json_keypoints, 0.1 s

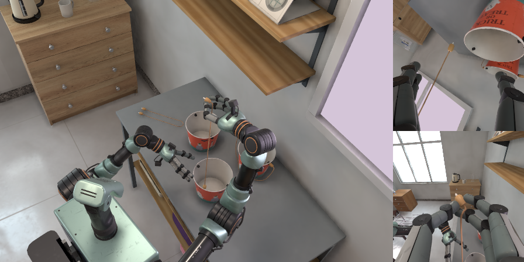R 520 76 691, 7 98 -18, 100 -7 0, 0, tips 0 -6 144, 12 17 148, -12 -1 142. L 507 137 270, 44 -75 -49, 67 64 -38, 126, tips 0 75 145, 12 -74 147, -12 -74 147. Base. Camera -88 -508 1576, 44 46 -77, 75 -66 4
{"right": {"points": [511.5, -41.9, 712.5, 509.7, 76.6, 691.1, 529.7, 75.2, 691.1], "thumb": [0.0, -6.5, 143.8], "index": [11.5, 16.6, 148.4], "middle": [-11.5, -0.9, 142.0]}, "left": {"points": [454.3, 227.7, 328.5, 556.0, 183.5, 242.3, 457.9, 90.6, 297.9], "thumb": [0.0, 75.2, 145.2], "index": [11.5, -73.7, 146.9], "middle": [-11.5, -74.3, 146.5]}, "base": [0.0, 0.0, 0.000]}

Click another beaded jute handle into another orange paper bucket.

{"right": {"points": [511.7, -42.1, 712.4, 509.9, 76.4, 691.0, 529.9, 75.0, 691.0], "thumb": [0.0, 4.7, 137.8], "index": [11.5, -3.3, 140.4], "middle": [-11.5, -1.5, 141.9]}, "left": {"points": [454.4, 227.8, 328.2, 556.0, 183.4, 242.2, 458.3, 90.9, 297.5], "thumb": [0.0, 74.4, 145.2], "index": [11.5, -73.6, 146.9], "middle": [-11.5, -74.2, 146.6]}, "base": [0.2, 0.1, 0.000]}
